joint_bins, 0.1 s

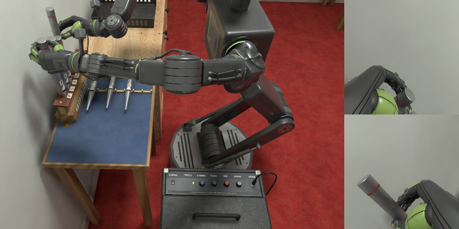R joints 116 10 -121 89 -143 79 12, 674 -38 1101, 90 35 -27, 37 -93 0, 20, tips 15 27 124, 23 61 125, 6 62 125, -10 43 56, -22 42 51. L joints 125 33 -135 90 164 22 46, 684 97 1155, 47 -87 -12, -88 -47 -2, 24, tips 15 -27 123, 24 -66 125, 7 -66 125, -10 -42 56, -22 -42 51. Torso joints 361. Base. Camera 356 858 1717, -8 -61 -79, -99 11 1

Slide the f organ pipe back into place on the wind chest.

128 128 128 128 128 128 128 13 128 128 128 128 128 128 128 128 128 128 128 128 128 128 128 128 126 127 125 129 126 130 25 128 128 128 128 128 128 128 128 128 128 128 128 128 128 128 128 128 128 128
